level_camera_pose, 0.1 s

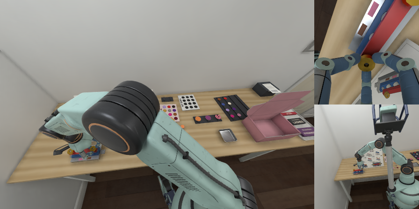R -348 584 181, 0 100 0, -11 0 99, 23, tips 0 -20 146, 17 9 146, -17 9 146. Base. Camera 659, 0 77 64, 100 0 0
R413646295500600500489500599023t500500500i500500500m500500500 B500500500

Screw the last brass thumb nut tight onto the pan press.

R413646295500600500533500594009t500508496i487495494m513491493
